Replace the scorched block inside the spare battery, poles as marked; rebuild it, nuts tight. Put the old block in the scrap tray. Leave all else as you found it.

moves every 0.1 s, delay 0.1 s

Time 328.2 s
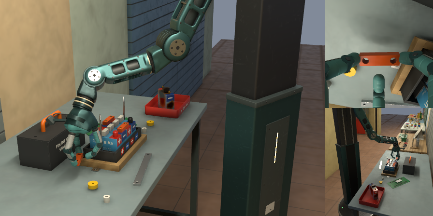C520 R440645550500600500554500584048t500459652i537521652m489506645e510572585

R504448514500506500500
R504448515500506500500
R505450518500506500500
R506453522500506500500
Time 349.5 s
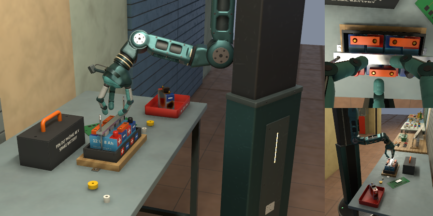C520 R460626587483598505570509571040t500472652i525514653m475514653e548579596

R516506451499494497500
R510512450499494497500
R503516450499495496500
R498518450499495496500
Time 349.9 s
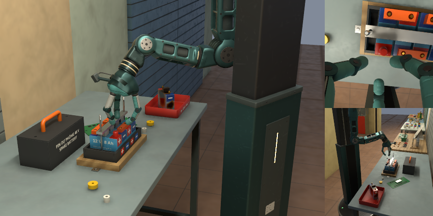C520 R466629567487599503564506576040t500472652i525514653m475514653e546579596

R495520451499495497500
R495521451499495497500
R495521451499495497500
R494520452499494497500
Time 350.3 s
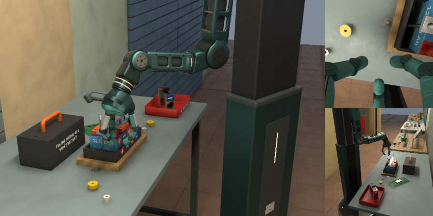C520 R464638546492600502559503581040t500472652i525514653m475514653e535579590

R494520452499494497500
R494520452498495497500
R494521453498495497500
R495523460499495497500
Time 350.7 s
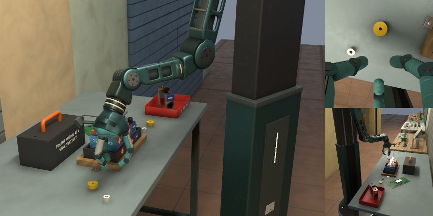C520 R462647525497600501553501585040t500472652i525514653m475514653e522575578

R496524470499496498500
R498521483499498499500
R500516494499499499500
R501509500
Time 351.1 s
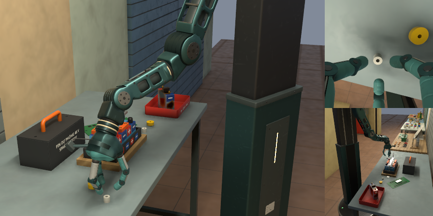C520 R460656514500600500548500587040t500472652i525514653m475514653e513569568

hold
hold
R500506501
R499512500
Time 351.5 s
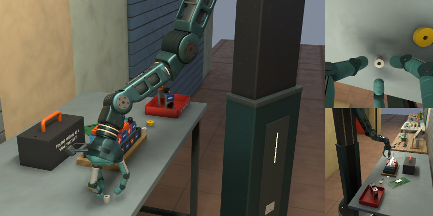C520 R461658514500600500548500588040t500472652i525514653m475514653e512569568

R499513500
R499511501
R500507501
hold
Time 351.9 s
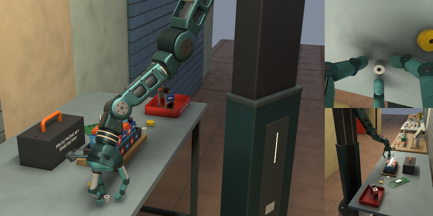C520 R460663514500600500548500588040t500472652i525514653m475514653e508566565

hold
hold
Rt500505500i494497500m505497500
Rt500511500i490494500m510494500
Rt500512500i489494500m511494500
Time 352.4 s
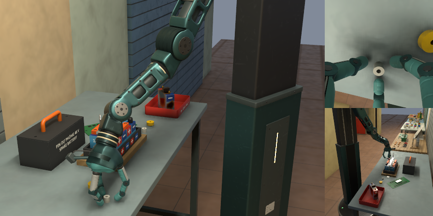C520 R460663514500600500548500588035t500474652i522513653m478513653e508566565

Rt500506500i498499499m505497499
Rt500504498i493496497m506496497
Rt500502500i497498500m503498500
Rt500501500i498499500m502499500
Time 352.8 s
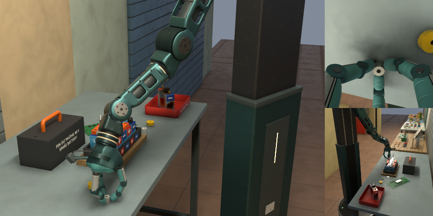C520 R460663514500600500548500588016t500484652i514508652m486508651e508566565

Rt500504499i495497498m505497498
Rt500506497i493496495m507496495
Ri493496496m507496496
R500498500t500506497i493496496m507496496
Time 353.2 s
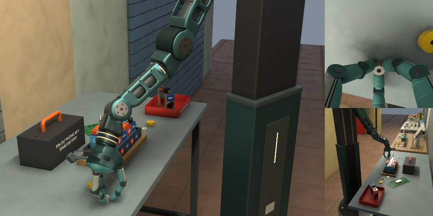C520 R460663514500600500548500588013t500485652i513508652m488507651e508566565

R500494500t500506498m507496497
R500487502
R499478505500501500500
R498471514500504500500
